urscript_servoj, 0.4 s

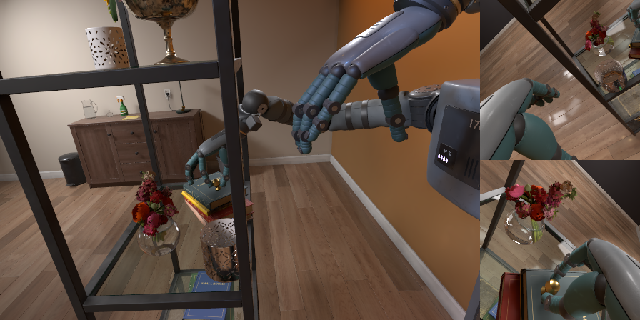R joints 76 35 -58 84 -128 76 -147, 598 -147 118, 8 2 -100, 99 14 8, 41, tips 21 26 125, 21 56 125, 4 106 125, -13 107 122, -28 104 102. L joints 131 50 -80 115 -82 101 -114, 372 145 309, 0 0 -100, -100 0 0, 96, tips 15 12 123, 21 -106 124, 4 -106 125, -13 -107 122, -28 -104 102. Torso joints 763. Camera 492 463 410, 5 -93 -36, -100 -3 -8
servoj([1.3178, 0.6132, -1.0121, 1.4618, -2.2377, 1.3253, -2.5656]) # right
rq_move(147) # right
set_thumb([0.021, 0.026, 0.125]) # right
set_index([0.021, 0.056, 0.125]) # right
set_middle([0.004, 0.106, 0.125]) # right
set_ring([-0.013, 0.107, 0.122]) # right
set_little([-0.028, 0.104, 0.102]) # right
servoj([2.2923, 0.8756, -1.3877, 2.0080, -1.4237, 1.7673, -1.9872]) # left
rq_move(0) # left
set_thumb([0.015, 0.012, 0.123]) # left
set_index([0.021, -0.106, 0.124]) # left
set_middle([0.004, -0.106, 0.125]) # left
set_ring([-0.013, -0.107, 0.122]) # left
set_little([-0.028, -0.104, 0.102]) # left
set_torso([0.763])

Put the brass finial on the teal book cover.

servoj([1.3069, 0.6876, -0.9973, 1.3917, -2.2072, 1.2633, -2.6451]) # right
rq_move(185) # right
set_thumb([0.021, 0.032, 0.124]) # right
set_index([0.021, 0.050, 0.123]) # right
